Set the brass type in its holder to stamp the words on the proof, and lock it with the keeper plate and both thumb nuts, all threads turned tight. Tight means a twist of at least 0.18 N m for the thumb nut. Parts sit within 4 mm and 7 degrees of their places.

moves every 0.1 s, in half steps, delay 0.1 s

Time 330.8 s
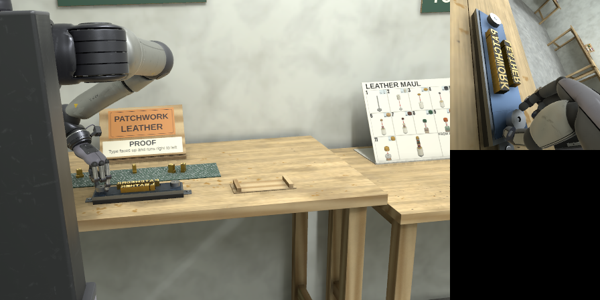C516 R421599522505600496581494442017t513519604i512561606m505537562r491534555e461520522

R497498497500356500500
R497498497500356500500
R498498496500356500500
R498498496500356500500e496452502
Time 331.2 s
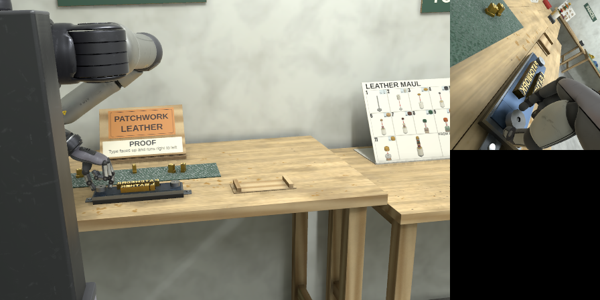C516 R421599522506600502596494528017t513519604i512560606m505537562r491534555e454513524

R500498497500356500500
R500498497500356500500
R500498497501358498500
R498498496501374498500t499500500
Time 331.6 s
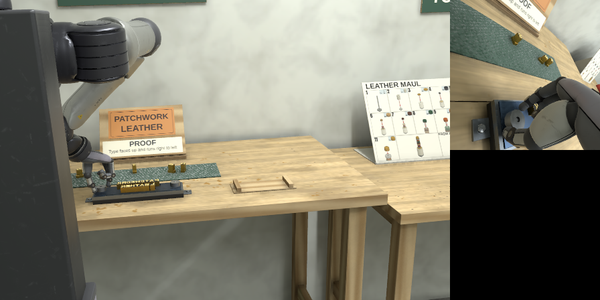C516 R421599522503600506546493588018t513518604i512560606m505537562r491534555e455504524

R498498496500398500500e522452489
R498498496500434500500
hold
hold
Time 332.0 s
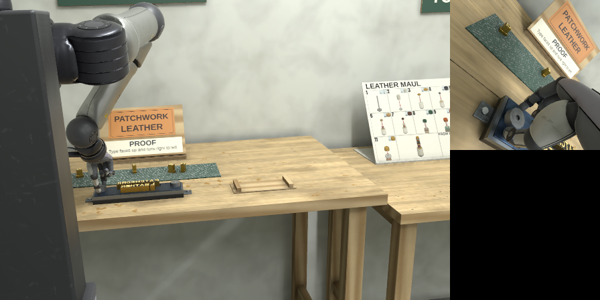C516 R421599521501600507504493600018t512518604i512560606m505537562r491534555e457499523

R497500500500496500500
hold
hold
hold
Rt500505500i500493500
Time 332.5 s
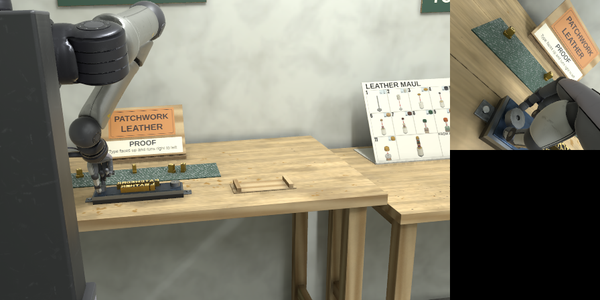C516 R421599521500600507500493600018t512518604i512560606m505537562r491534555e457498522

R498498499500502500500
R498498499500508500500t500505500i500493500
R498498499500516500500t500501500i500496499
R498500499500534500500t501507498i502491497m500500499
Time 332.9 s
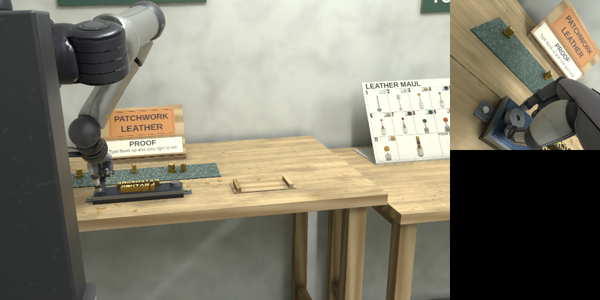C516 R421599521500600507502493600013t512521605i512556606m505537562r491534555e457498522

R498500499500556500500t501513496i502486495m500500497r500500498
R497500500500586500500t502517495i503484494
R497498500500610500500m500500497r500500498
R496498499500628500500i502485495m500500497r500500498
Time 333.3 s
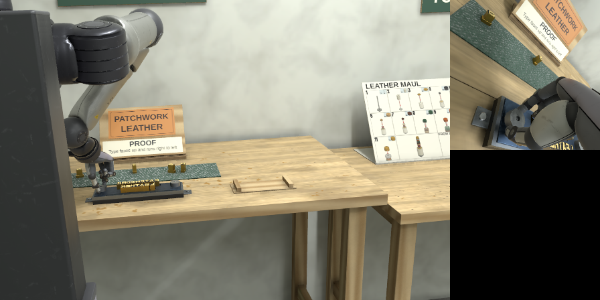C516 R421599522502600506535494593011t511521604i513554605m505537559r491534553e456502523

R496498499500636500500t504516496r500500498e492564504
R496498499500638500500m500500497r500500498
R498498499500638500500
R498498499500638500500m500500498r500500498
